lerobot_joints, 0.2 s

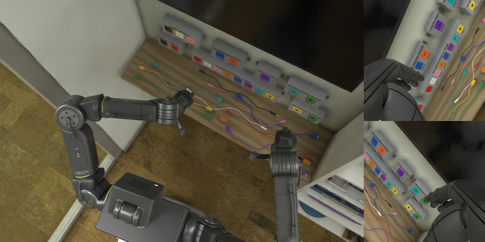R joints 17 135 13 106 129 -69 21, 397 -333 1472, 0 0 -100, 100 0 0, 81, tips 13 -10 103, 18 89 104, 3 90 105, -11 90 102, -24 88 86. L joints 139 22 -104 104 100 -76 50, 458 14 1380, 6 27 -96, -90 43 7, 81, tips 13 10 103, 18 -89 104, 3 -90 105, -11 -90 102, -24 -88 86. Torso joints 879. Base. Camera 62 -219 2504, 29 18 -94, 35 -94 -7
{"right_j1.pos": 17.2, "right_j2.pos": 134.6, "right_j3.pos": 12.5, "right_j4.pos": 105.7, "right_j5.pos": 128.9, "right_j6.pos": -69.1, "right_j7.pos": 21.3, "right_grip.pos": 100, "right_thumb_x.pos": 12.5, "right_thumb_y.pos": -10.3, "right_thumb_z.pos": 103.3, "right_index_x.pos": 17.8, "right_index_y.pos": 89.0, "right_index_z.pos": 104.3, "right_middle_x.pos": 3.3, "right_middle_y.pos": 89.6, "right_middle_z.pos": 105.3, "right_ring_x.pos": -10.6, "right_ring_y.pos": 89.9, "right_ring_z.pos": 102.2, "right_little_x.pos": -23.7, "right_little_y.pos": 87.8, "right_little_z.pos": 85.8, "left_j1.pos": 139.3, "left_j2.pos": 21.5, "left_j3.pos": -104.3, "left_j4.pos": 104.1, "left_j5.pos": 100.2, "left_j6.pos": -75.8, "left_j7.pos": 49.8, "left_grip.pos": 100, "left_thumb_x.pos": 12.6, "left_thumb_y.pos": 10.4, "left_thumb_z.pos": 103.3, "left_index_x.pos": 17.7, "left_index_y.pos": -89.0, "left_index_z.pos": 104.3, "left_middle_x.pos": 3.3, "left_middle_y.pos": -89.5, "left_middle_z.pos": 105.2, "left_ring_x.pos": -10.5, "left_ring_y.pos": -90.1, "left_ring_z.pos": 102.1, "left_little_x.pos": -23.6, "left_little_y.pos": -87.9, "left_little_z.pos": 85.7, "t1.pos": 879.4, "forward.pos": 0.0, "left.pos": 0.0, "turn_left.pos": 0.0}

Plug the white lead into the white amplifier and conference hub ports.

{"right_j1.pos": 17.2, "right_j2.pos": 134.6, "right_j3.pos": 12.6, "right_j4.pos": 105.7, "right_j5.pos": 128.9, "right_j6.pos": -69.2, "right_j7.pos": 21.3, "right_grip.pos": 100, "right_thumb_x.pos": 12.5, "right_thumb_y.pos": -10.3, "right_thumb_z.pos": 103.3, "right_index_x.pos": 17.8, "right_index_y.pos": 89.0, "right_index_z.pos": 104.3, "right_middle_x.pos": 3.3, "right_middle_y.pos": 89.6, "right_middle_z.pos": 105.3, "right_ring_x.pos": -10.6, "right_ring_y.pos": 89.9, "right_ring_z.pos": 102.2, "right_little_x.pos": -23.7, "right_little_y.pos": 87.8, "right_little_z.pos": 85.8, "left_j1.pos": 126.9, "left_j2.pos": 21.9, "left_j3.pos": -99.7, "left_j4.pos": 108.0, "left_j5.pos": 87.9, "left_j6.pos": -73.2, "left_j7.pos": 40.6, "left_grip.pos": 100, "left_thumb_x.pos": 12.6, "left_thumb_y.pos": 10.4, "left_thumb_z.pos": 103.3, "left_index_x.pos": 17.7, "left_index_y.pos": -89.0, "left_index_z.pos": 104.3, "left_middle_x.pos": 3.3, "left_middle_y.pos": -89.5, "left_middle_z.pos": 105.2, "left_ring_x.pos": -10.5, "left_ring_y.pos": -90.1, "left_ring_z.pos": 102.1, "left_little_x.pos": -23.6, "left_little_y.pos": -87.9, "left_little_z.pos": 85.7, "t1.pos": 879.0, "forward.pos": 0.0, "left.pos": 0.0, "turn_left.pos": 0.0}
